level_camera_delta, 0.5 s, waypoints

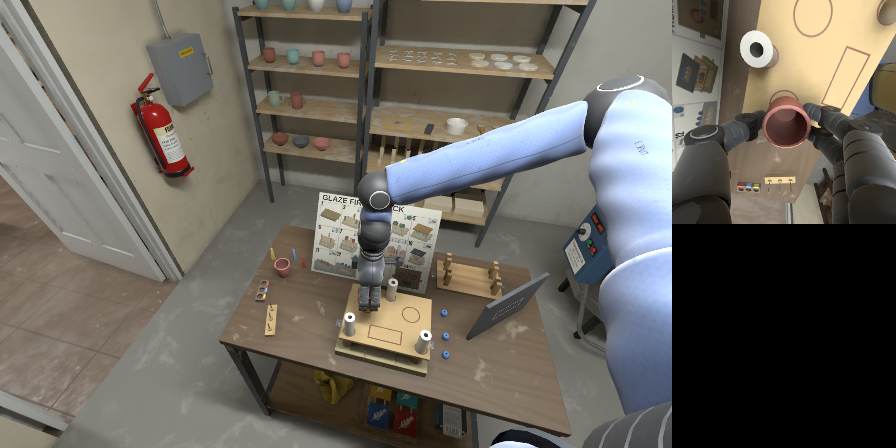R 87 746 497, 0 100 -1, -3 -1 -100, 42, tips 0 -32 176, 15 32 178, -15 32 178. Base. Camera 907, 0 68 73, 100 0 0

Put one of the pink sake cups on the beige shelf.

R500504500500500500485t500518494i500485496m500484496 B500500500
